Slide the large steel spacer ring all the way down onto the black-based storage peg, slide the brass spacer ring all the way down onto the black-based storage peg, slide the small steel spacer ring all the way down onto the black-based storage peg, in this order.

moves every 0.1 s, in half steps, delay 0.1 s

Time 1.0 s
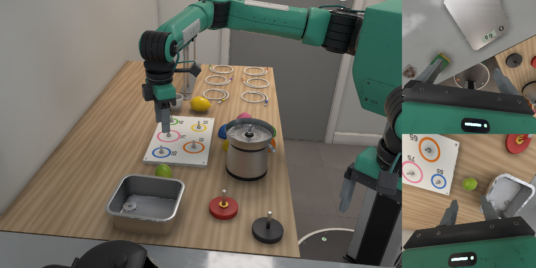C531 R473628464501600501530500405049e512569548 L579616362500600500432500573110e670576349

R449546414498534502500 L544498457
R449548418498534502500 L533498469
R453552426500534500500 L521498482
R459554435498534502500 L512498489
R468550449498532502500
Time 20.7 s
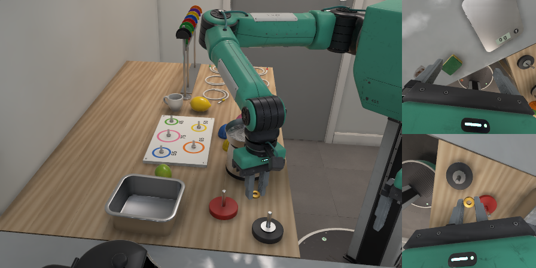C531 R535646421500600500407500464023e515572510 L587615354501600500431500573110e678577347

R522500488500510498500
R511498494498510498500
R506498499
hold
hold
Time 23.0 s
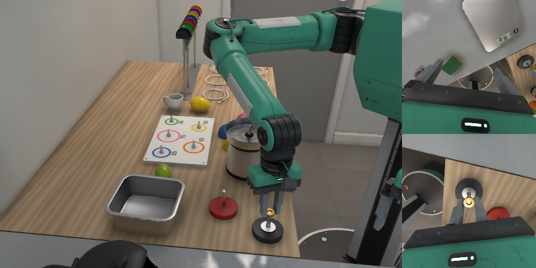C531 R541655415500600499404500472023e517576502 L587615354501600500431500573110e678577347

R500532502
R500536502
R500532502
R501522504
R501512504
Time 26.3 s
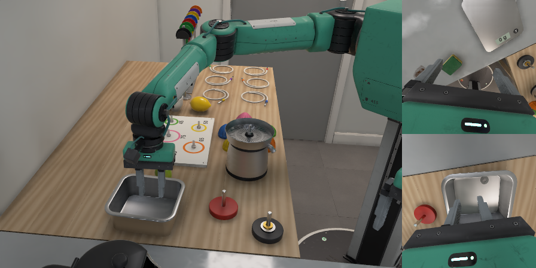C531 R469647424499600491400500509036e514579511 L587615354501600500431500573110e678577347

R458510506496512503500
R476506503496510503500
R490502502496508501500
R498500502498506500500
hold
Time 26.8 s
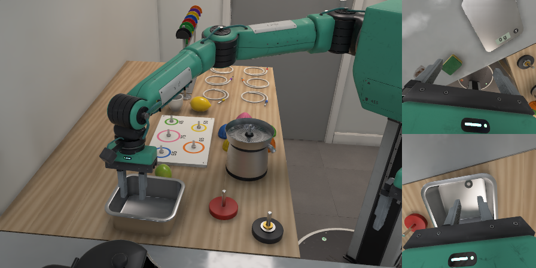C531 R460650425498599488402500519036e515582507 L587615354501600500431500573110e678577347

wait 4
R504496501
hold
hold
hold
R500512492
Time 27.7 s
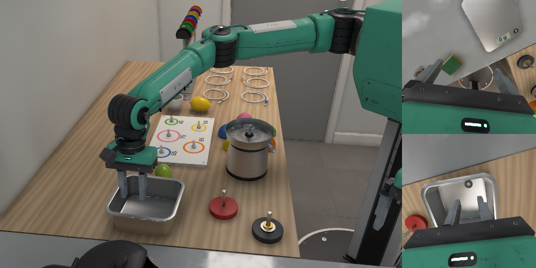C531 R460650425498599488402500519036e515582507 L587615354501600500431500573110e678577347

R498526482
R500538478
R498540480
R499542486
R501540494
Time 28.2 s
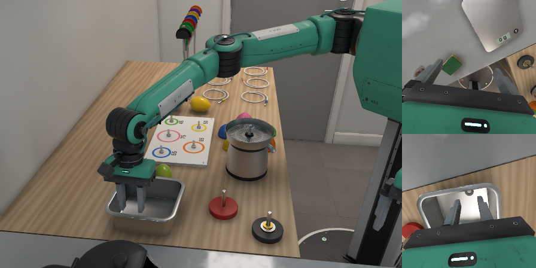C531 R459659420498599488402500519036e520589497 L587615354501600500431500573110e678577347

R502534500
R502530502
R503520504
R505514503
R503508504
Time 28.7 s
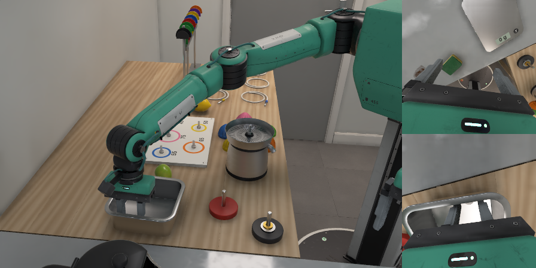C531 R459667419498599488402500519036e522593494 L587615354501600500431500573110e678577347

R503506504
R505502503
R505500503
hold
R503498506500500500478
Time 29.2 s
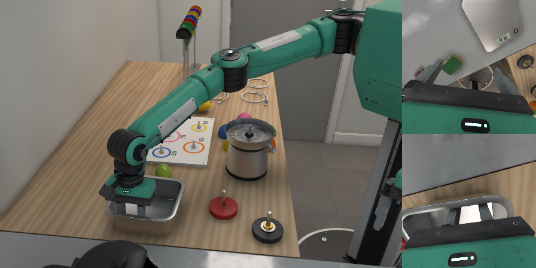C531 R459669419498599488402500519036e522594493 L587615354501600500431500573110e678577347

hold
R505498503
R505498503
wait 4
R505498505
hold
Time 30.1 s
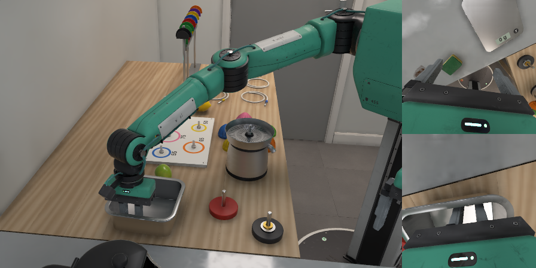C531 R458669419498599488402500519023e522594494 L587615354501600500431500573110e678577347

hold
hold
R505484505
R505466507
R505440507
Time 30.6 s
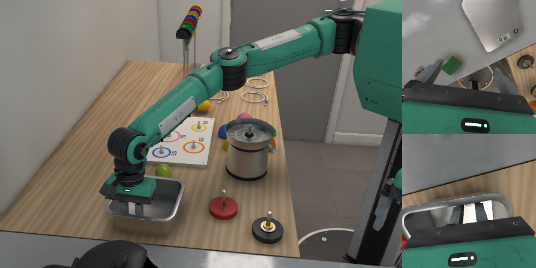C531 R459666420498599488402500519023e521592496 L587615354501600500431500573110e678577347

R508424509
R516416509
R526422509e486454523
R554444504
R584468502
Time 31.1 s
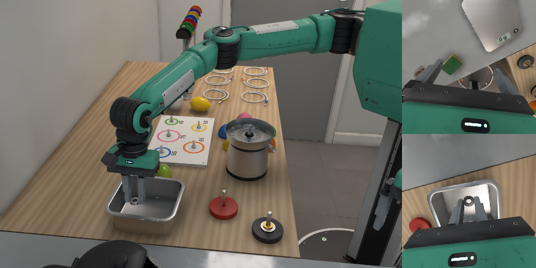C531 R465647421497599488402500519023e516579507 L587615354501600500431500573110e678577347

R602488500
R607496497
R606500498
R606500498
R607500497
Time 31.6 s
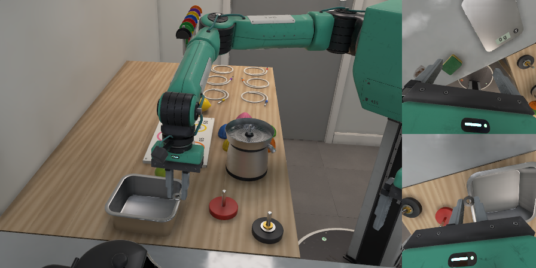C531 R492646420497599488402499519023e513575517 L587615354501600500431500573110e678577347

R607502497
R606502498
R606500498
R607498497e504490481
R606500498e506490476
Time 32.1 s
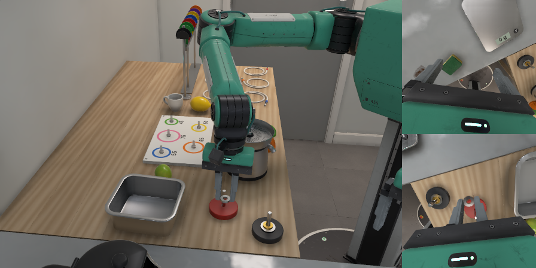C531 R520646419497599488402499519023e513573516 L587615354501600500431500573110e678577347

R598500499e506496476
R584502502e506502476
R563500500e507498474
R543500500
R527498501
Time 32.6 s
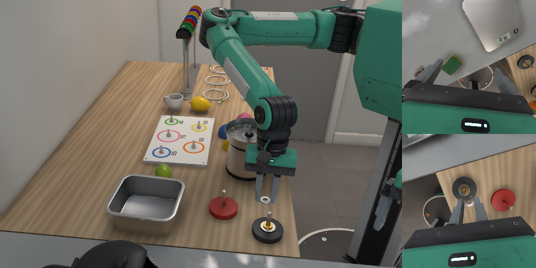C531 R539647418497599488402499519023e514571512 L587615354501600500431500573110e678577347

R515496501
R507498503
hold
hold
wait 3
R498498500
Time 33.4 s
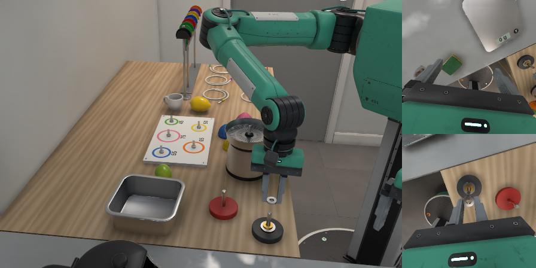C531 R542647418497599488402500519023e515571511 L587615354501600500431500573110e678577347

hold
hold
R500498502
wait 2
R499506494
R498514488
R500516490
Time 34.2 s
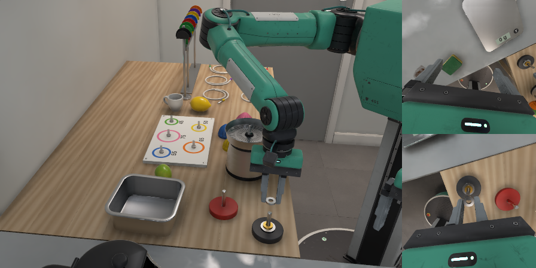C531 R541647417497599488402500519023e515571510 L587615354501600500431500573110e678577347

R501514494
R502512498
R500510502
R500510502
R500510502
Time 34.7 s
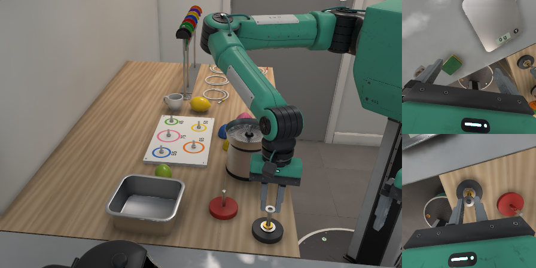C531 R541652415497599488402500519023e515574508 L587615354501600500431500573110e678577347

R502510502
R502512502
R500522502
R500530502
R500532502
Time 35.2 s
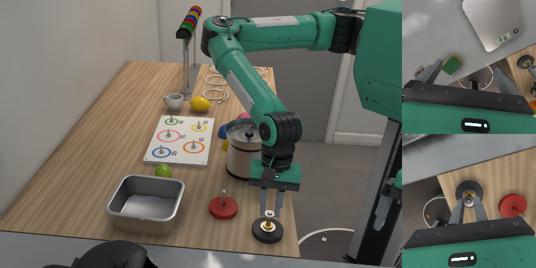C531 R541655415497599488402499519023e515576507 L587615354501600500431500573110e678577347

R500530502
R500520502
R500510502
hold
hold
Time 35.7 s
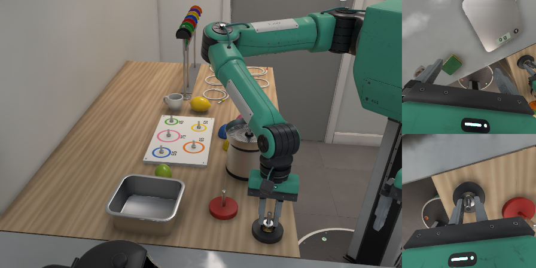C531 R541662415497599488402500519023e516580506 L587615354501600500431500573110e678577347

hold
R500498502500500500513
hold
hold
hold
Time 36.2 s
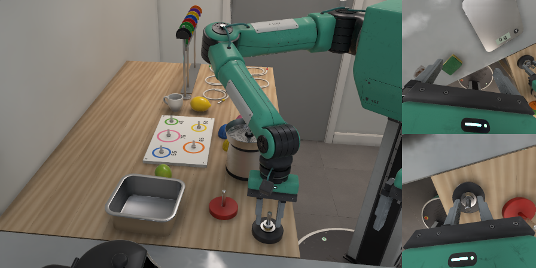C531 R541662415497599488402500519036e516580506 L587615354501600500431500573110e678577347

R502492502
R502478502
R501458504500500500513
R501438504
R500426502500500500521e499462506
R502420502e502456502
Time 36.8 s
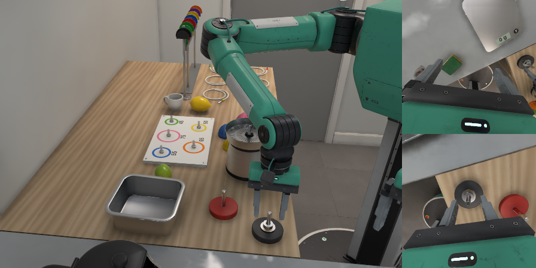C531 R541654416497599488402500519049e515576508 L587615354501600500431500573110e678577347

R502420502500500500519
R502424502
R500434502
R501452504
R500470502
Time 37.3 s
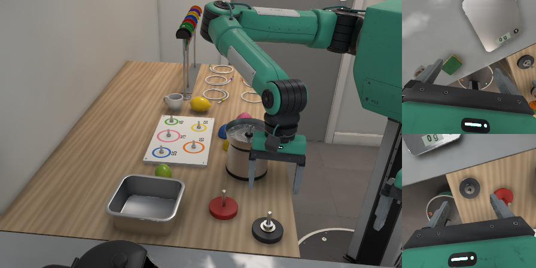C531 R541633415497599488402500519088e516565510 L587615354501600500431500573110e678577347

R500480502
R500490502500500500503
hold
hold
hold
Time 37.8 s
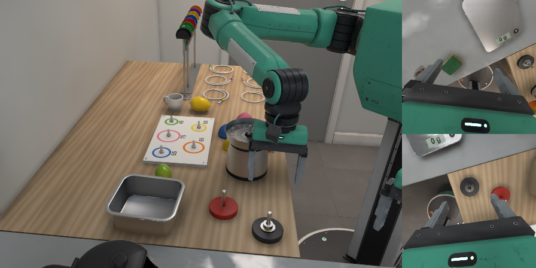C531 R541630415498599488402500519091e516563510 L587615354501600500431500573110e678577347

hold
hold
hold
hold
hold
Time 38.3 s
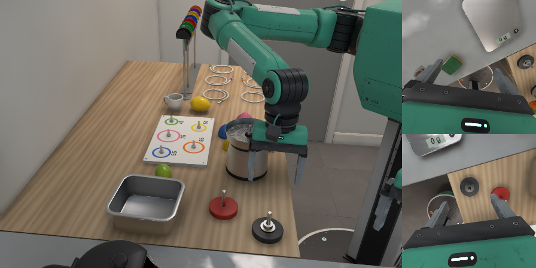C531 R541630415497599488402500519091e516563510 L587615354501600500431500573110e678577347

hold
hold
hold
hold
hold
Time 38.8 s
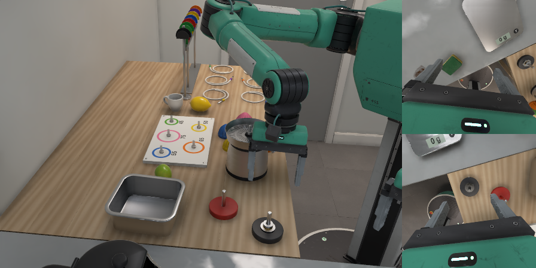C531 R541630415497599488402500519091e516563510 L587615354501600500431500573110e678577347

done
